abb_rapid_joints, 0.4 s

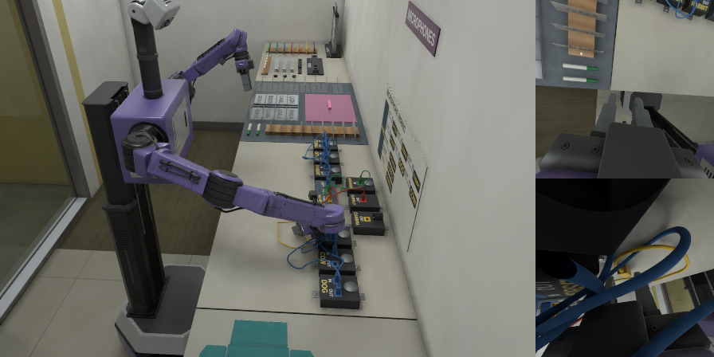R joints 86 31 63 51 3 -102 92, 549 -187 30, -40 61 -69, -84 -55 0, 31. L joints 132 116 83 119 -18 -148 67, 310 490 264, 20 -22 -96, -6 -98 21, 28. Torso joints 724. Base. Camera 505 -1312 951, -5 84 -54, 100 6 0
T_ROB_R: MoveAbsJ [85.8,31.2,62.6,50.6,2.7,-101.6,92.3], vmax, fine, tool0;
T_ROB_R: g_MoveTo 30.8;
T_ROB_L: MoveAbsJ [131.7,116.5,83.2,118.5,-18.1,-148.1,67.1], vmax, fine, tool0;
T_ROB_L: g_MoveTo 27.8;
Set_torso [723.8];
Set_base [0.0,0.0,0.0];

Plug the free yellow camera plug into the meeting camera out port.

T_ROB_R: MoveAbsJ [84.7,30.4,62.3,49.2,2.7,-101.1,91.1], vmax, fine, tool0;
T_ROB_L: MoveAbsJ [131.8,116.5,83.1,118.5,-18.2,-148.1,67.0], vmax, fine, tool0;
